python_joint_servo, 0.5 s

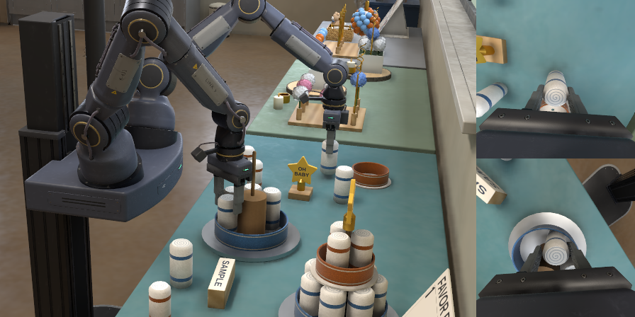R joints 9 29 18 123 -47 41 -7, 369 -176 97, 0 0 -100, -81 59 0, 55. L joints 6 47 -5 75 -19 56 1, 570 301 96, 1 0 -100, 1 100 0, 46. Torso joints 515. Base. Camera 679 -1606 781, -19 91 -36, 98 21 3
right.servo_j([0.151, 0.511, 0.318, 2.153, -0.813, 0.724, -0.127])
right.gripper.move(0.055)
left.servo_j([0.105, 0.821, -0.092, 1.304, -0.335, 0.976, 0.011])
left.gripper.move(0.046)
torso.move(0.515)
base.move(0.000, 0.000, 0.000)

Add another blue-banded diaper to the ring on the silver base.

right.servo_j([0.164, 0.436, 0.366, 2.138, -0.727, 0.801, -0.195])
left.servo_j([0.000, 0.682, -0.032, 1.291, -0.356, 1.182, 0.033])
left.gripper.move(0.040)
